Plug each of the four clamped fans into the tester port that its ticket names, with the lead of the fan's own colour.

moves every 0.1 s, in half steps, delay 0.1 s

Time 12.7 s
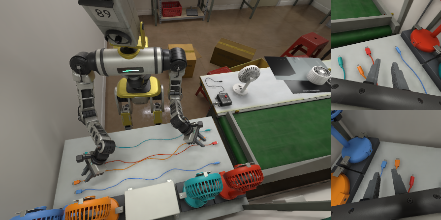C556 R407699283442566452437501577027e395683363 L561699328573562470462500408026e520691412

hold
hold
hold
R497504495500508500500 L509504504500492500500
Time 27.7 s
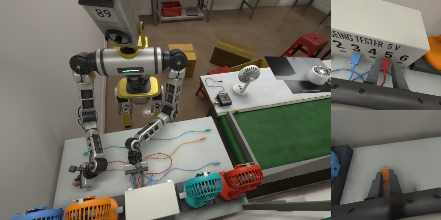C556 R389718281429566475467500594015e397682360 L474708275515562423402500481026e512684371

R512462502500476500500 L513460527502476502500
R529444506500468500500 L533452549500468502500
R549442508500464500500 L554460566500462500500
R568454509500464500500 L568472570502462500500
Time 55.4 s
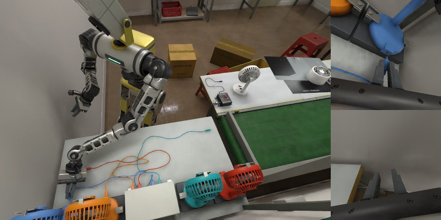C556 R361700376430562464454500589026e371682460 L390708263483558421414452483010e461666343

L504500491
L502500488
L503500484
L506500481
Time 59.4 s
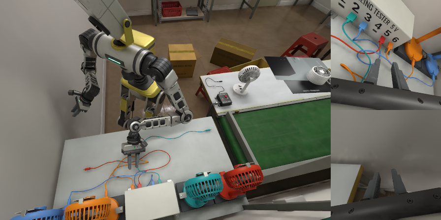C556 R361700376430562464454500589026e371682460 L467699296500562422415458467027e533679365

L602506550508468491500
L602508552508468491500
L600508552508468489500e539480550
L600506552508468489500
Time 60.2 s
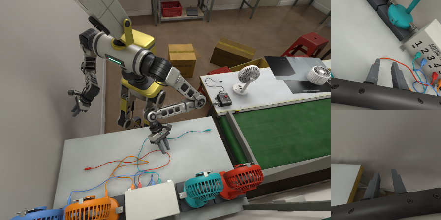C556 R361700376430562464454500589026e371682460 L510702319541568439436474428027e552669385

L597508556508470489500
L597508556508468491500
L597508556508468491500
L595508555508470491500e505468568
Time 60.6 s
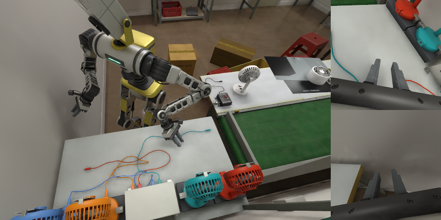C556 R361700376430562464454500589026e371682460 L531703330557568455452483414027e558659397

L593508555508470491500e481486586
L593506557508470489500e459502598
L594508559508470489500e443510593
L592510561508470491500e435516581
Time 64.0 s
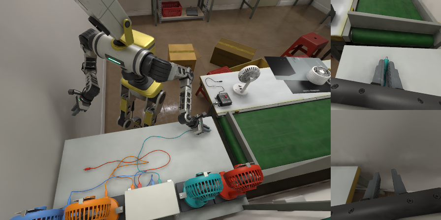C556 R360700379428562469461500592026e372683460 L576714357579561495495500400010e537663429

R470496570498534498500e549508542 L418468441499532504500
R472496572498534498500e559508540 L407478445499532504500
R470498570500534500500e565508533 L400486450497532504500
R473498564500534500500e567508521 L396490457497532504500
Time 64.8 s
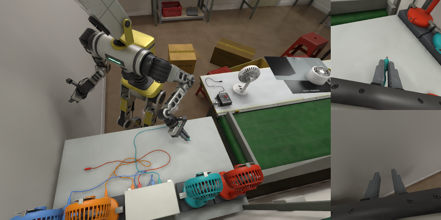C556 R349699404424564504506501600026e394686470 L536705336564565460449496414009e538669420

L391496473499532506500
L391498475499532506500
L390496477497532506500
L390496479497532504500
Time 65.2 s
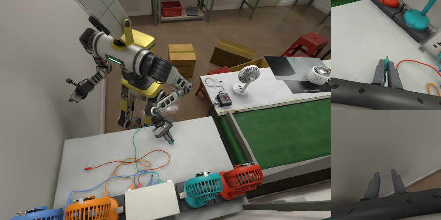C556 R349699404423564506509501600026e395686469 L513704330550567445430494429009e534676413

R498500500 L389496483499532504500
L389496484499534506500
L388496488499534506500
L387496492499532506500e463524458
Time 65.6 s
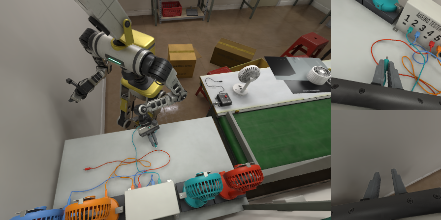C556 R349699404423564506508501600026e395686469 L488703326533567434415490448009e526683404

L388494499499532506500e475522432
L389492505499534504500e483518411
L395490516499534504500e483512409
L407488527499532504500e479506429
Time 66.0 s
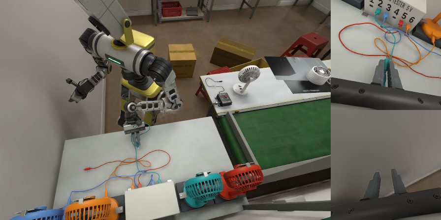C556 R349699404423564506508501600026e395686469 L464701326513567427405487471009e520688391

L437488529499526504500e493500452
L468492526501520504500e511494465
L489496516502512502500e514494478
Le507498493
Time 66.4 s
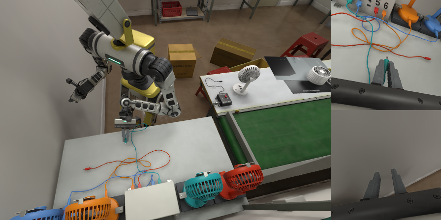C556 R349699404423564506508501600026e395686469 L449699332497567425402484490009e518688379

hold
hold
hold
Le503500486
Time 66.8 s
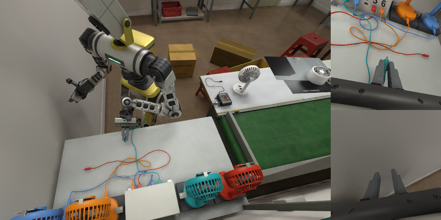C556 R349699404423564506508501600026e395686469 L449698332495567426402484492009e519688378

Le505496466
Le504492456
hold
hold
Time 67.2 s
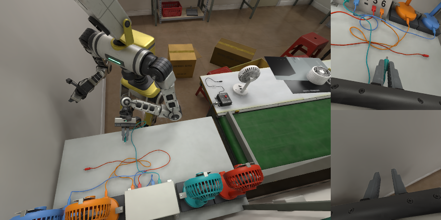C556 R349699404423564506508501600026e395686469 L449698332495567426402484492009e519687372

hold
B500500501
B498500506
B494500517
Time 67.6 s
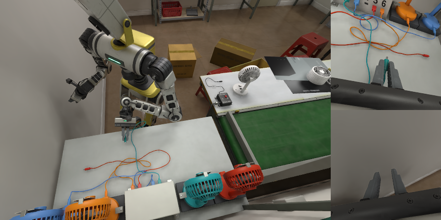C556 R349699404423564506508501600026e395686469 L449698332496567426402484492009e519687371

B490500529
B486499541
R502500498 L502500500 B483499551
B480499560
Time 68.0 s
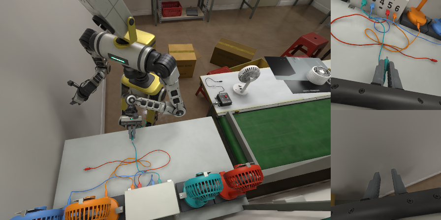C556 R354699398423564498498501600026e393686468 L461699336503567426403484482009e525687380

B478499567
B476498573
B475498576
L502498500 B474498577
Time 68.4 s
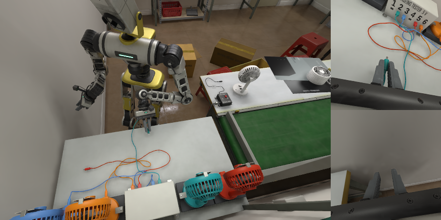C556 R366699386425564482478501597026e390686462 L484699348518567428409484462009e537687403

B475499576
L500500500 B476499574
B477498569
B479498563
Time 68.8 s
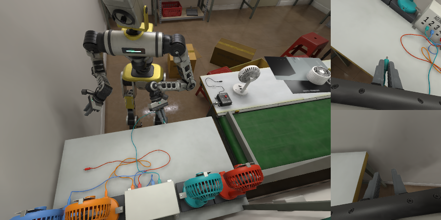C556 R382699376431564466456501590026e388686456 L505698366534567434420484443009e545687432

B482499555
B485500545
B489500534
R498500500 L498500500 B493500522
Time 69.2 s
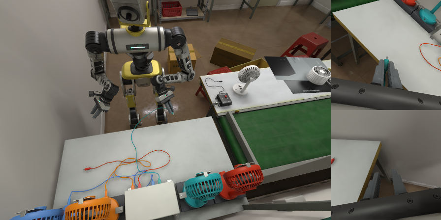C556 R394699372437564455443501582026e388686451 L517698381544567440430484431009e546687454

B497500510
R498500500 L498500498 B504500508
B514500520
L500502498500500500500 B526501537
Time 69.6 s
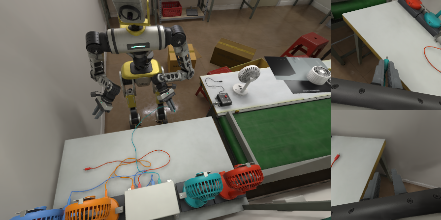C556 R397698369439564453439501579026e387686449 L520698383546567442433484428009e546687459

L502502498 B536501551
R502500498 B543502561
R502500498 L502500500 B546503567
B547503568
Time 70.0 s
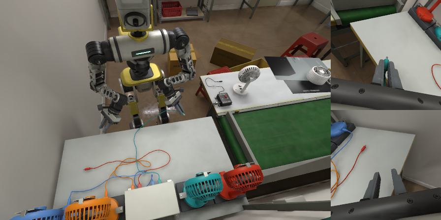C556 R417699344448564444427501569026e393686425 L535698377555567450445484418009e548687457

R502500500 B544503564
B538502556
B529502544
B519501528
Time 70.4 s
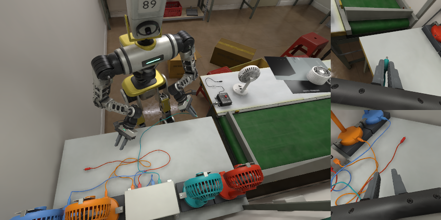C556 R444699320459564435416501554026e406686393 L554698375563567461461484409009e552687455

R498500502 L498500500 B508500511
R496500501
hold
hold
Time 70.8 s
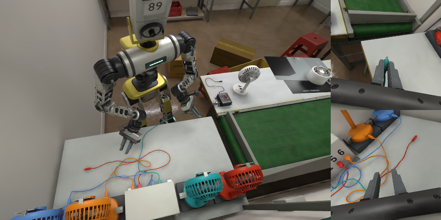C556 R449699316461564434414501551026e411686385 L557698374565567463464484408009e553687454

hold
hold
R487502495500510500500e514504513 L493498482498510500500
R470504488500520498500e528508526 L487498461498520500500
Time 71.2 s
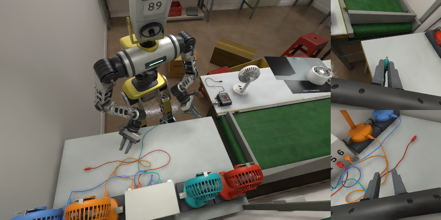C556 R448699316461564434415501552026e410686386 L557698374564567463463484408009e553687455

R447506481502526498500e536510534 L478498435496528501500
R430506474502530498500e541510532 L470498413496534501500
R422510473502534500500e539508518 L466498402496536501500
R420510472500536500500e525506495 L467498400494536501500
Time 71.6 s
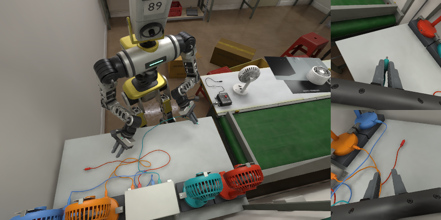C556 R436700311449565444427501569026e417688392 L552698358555566448444482419009e555687448

R420512472500536498500e512506478 L467500400494536501500
R422512473500534498500e506506469 L469500400494538501500
R422512473502534498500e505504464 L471502399494538501500
R422514473502534498500e506504460 L470504401496536501500
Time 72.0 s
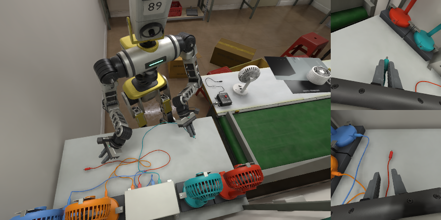C556 R418703305437566460448501585026e421689388 L545698336538563432425479438009e557686435

R426518473500534500500 L470506401496536501500
R433522477500534500500 L473510399494538501500
R452518485500528498500 L479514398494538501500
R471514490502522498500 L483520401496536501500
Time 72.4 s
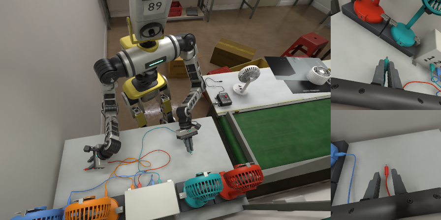C556 R403707300429567478471500596026e423690379 L539700314518561423411477461009e560682422

R489508496500512500500 L490528406496530501500
L496532414496524501500
L502528437498514502500
R500500500 L503522464
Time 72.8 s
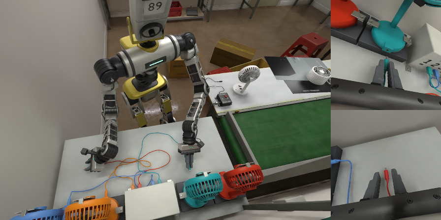C556 R401708299428568484479500598026e424690376 L537705297503559419405476479009e562676408

L501512486
hold
hold
R494510499 L503502493
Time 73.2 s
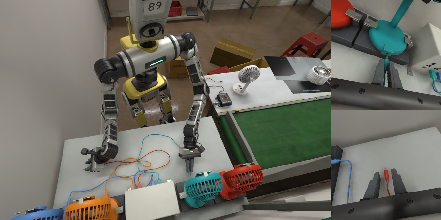C556 R401709299428568484478501598026e424690376 L538708292501558419405475481009e561674405

R491522496502500500500 L507504487
R489534494 L506502481
R489540494 L507500477
R491532496 L510494471496500499500
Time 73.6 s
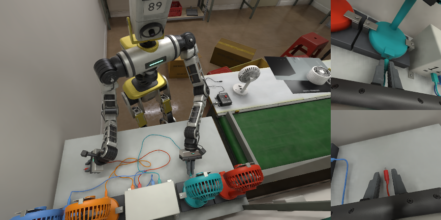C556 R399714298428568484478500598026e423690376 L539708289500559419405475482009e561673402

R496520497 L516490469493498497500
R500510500 L515488476
hold
L515488476492496498500
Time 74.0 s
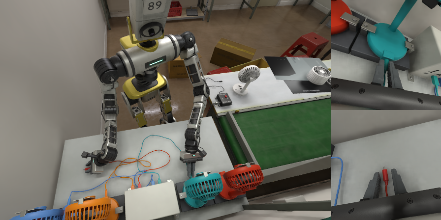C556 R398717298428568484478500598026e423690377 L539708287500559419405475482009e560671400

hold
R500502498502500500473 L514490478
L508494489496498497500e492504500
L502500500498500500500
L502502502498500500500
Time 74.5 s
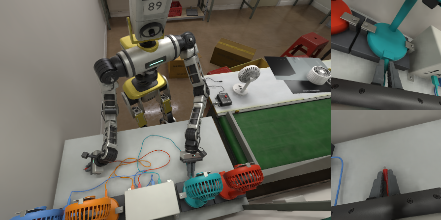C556 R398717298428567485479499598010e423690376 L539708287500560420405475482009e560672400

L500502502500500500500
R500504498
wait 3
L502502502500500500517
hold
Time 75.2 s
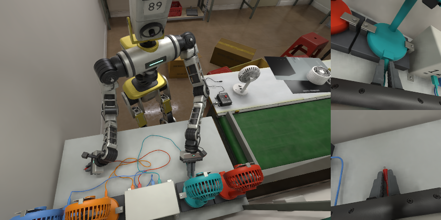C556 R398717298428567485479499598010e423690376 L539708287500559419405475482009e560672400

hold
hold
hold
hold
hold
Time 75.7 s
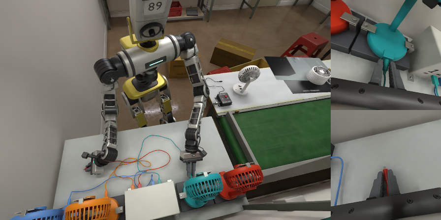C556 R398717298428567485479499598010e423690376 L539709287500559419405475482026e560672401

hold
R502492498498494498500 L497490504502496498500
R506474499497486495500 L498474512503490496500
R528458501495478493500 L502458531503482496500
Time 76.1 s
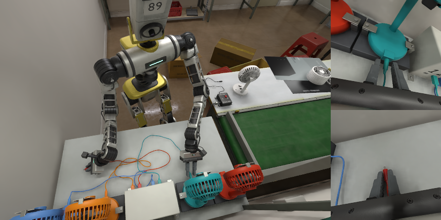C556 R398716298429568482475500597010e423690377 L539707288502560420405476480026e560672401

R564450506494470491500 L511448559505476495500
R592454510492466490500 L521450581505474495500
R604466510492466488500 L531466594505474495500
R608478509494464489500 L536482599505472495500e511526561
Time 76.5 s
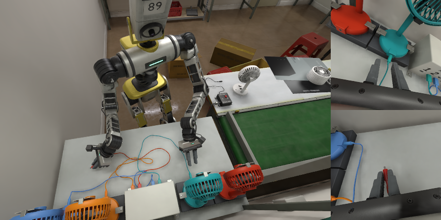C556 R413706299440571463454508589010e422690383 L542697302517562423409480463026e561676407

R610484509494464489500 L540490599505472493500e508524565
R610486509494464489500 L542496600505472493500
R610488509492466488500e519502518 L544502598505474493500
R611490507492466488500e520502514 L544506598505474493500
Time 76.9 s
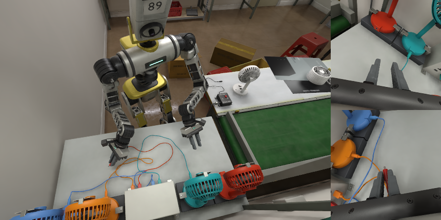C556 R437703301459573446433516573010e425690387 L550695323535563431418485445026e564680420

R611492507492464488500e517502509 L546506599505472495500
R611494507494464489500e515502505 L546508599505472495500
R611496507494464489500 L546510599505472493500
R613496508492464488500 L546512597505472493500
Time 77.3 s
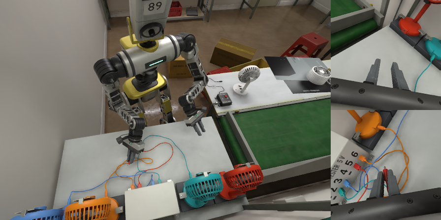C556 R462701303481573434419525552010e429690390 L560696345550563441430490429026e566682435

R613496508492464488500 L548514597505474493500
R611496507492464488500 L546514597505474493500
R611498507494464489500 L545514594505472495500
R611498505494464489500e524502482 L538512577505474495500
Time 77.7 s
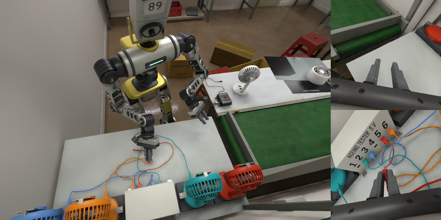C556 R486700305505569428410535527010e432691387 L570699366564562455445496417026e569680450

R613498506492464488500e515502466 L527508552505480495500
R613500506492466488500e506502448 L513504527503486496500
R609502505494466489500 L504502509
R609502503494466489500 L502502502
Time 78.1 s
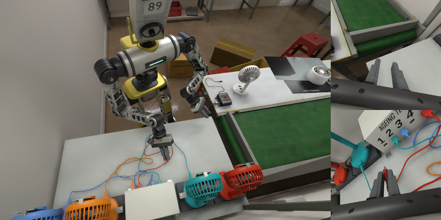C556 R511700306529564429410543501010e436691380 L575700376571561465456499410026e570679457

R611502503496472491500
R611504503497482495500
R611504503498492498500e575486462
R612504501e581478459
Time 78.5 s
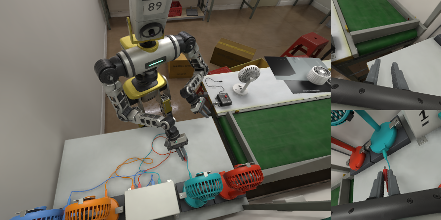C556 R535701307545560434413547484010e445690372 L575700376571561465456500410026e570679457

R611506497e582470455
R611510495e586462458
R611512493e588452458
R604514488e588446466
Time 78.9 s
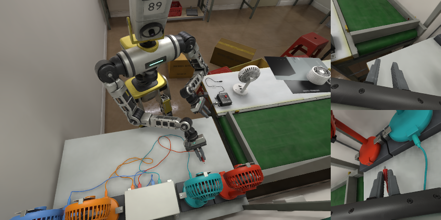C556 R559703306545560434413547484010e464684363 L575700376571561465456500410026e570679457

R596520478e588438476
R576526474e574436476
R544524474e546450474
R515516476
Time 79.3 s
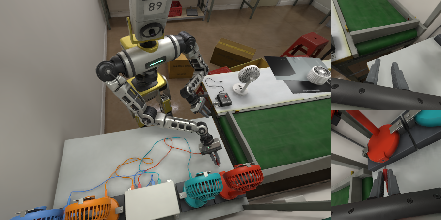C556 R577707303545559433413547484010e482671356 L575700376571561465456500410026e570679457

R502508488
hold
R500500500500500500500
hold
R499500496
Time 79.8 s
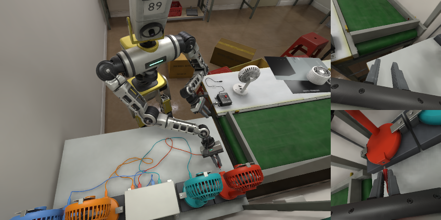C556 R579709300545560434414548484010e485668354 L575700376571561465456500410026e570679457

R499498494
R502498492
R502498490
R502498488
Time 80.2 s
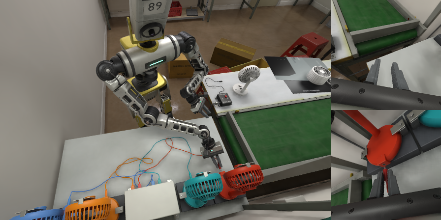C556 R579708298545560434414548484010e485667354 L575700376571561465456500410026e570679457

R503500484
R503502476
R498502467496502501500
R493504464495504503500
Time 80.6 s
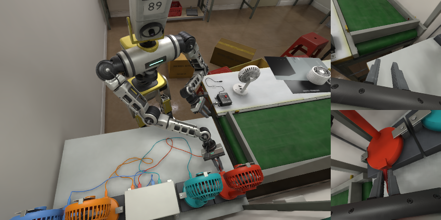C556 R580708295546560434414548484010e487665352 L575700376571561465456500410026e570679457

L500500498
R492504470496504501500
hold
hold
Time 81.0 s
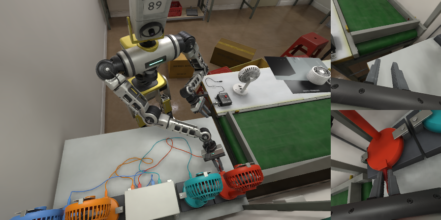C556 R580708295545560434413547483010e487664352 L575700376571561465456500410026e570679457

R495502485498502500500 L501502496
R498500498500500500500
R500500502
hold
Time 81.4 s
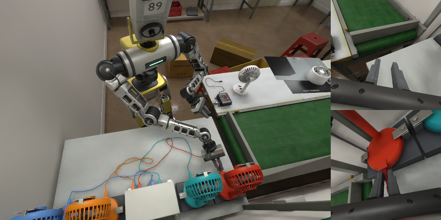C556 R580708295546560435414548483010e487665352 L575700375571561465456500410026e570679457

hold
R498500500500500500517
hold
hold
